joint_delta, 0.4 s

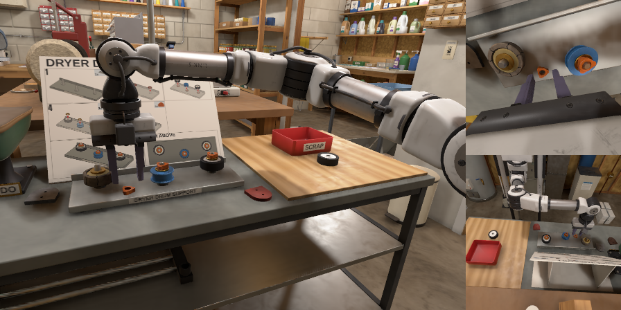R joints -2 100 -88 83 -81 93 -93, 651 405 855, 0 0 -100, -2 -100 0, 36. Torso joints 511. Base. Camera 82 455 1105, 84 -42 -35, -43 -90 4

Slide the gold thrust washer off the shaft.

R433521505368508532438504 B500500500
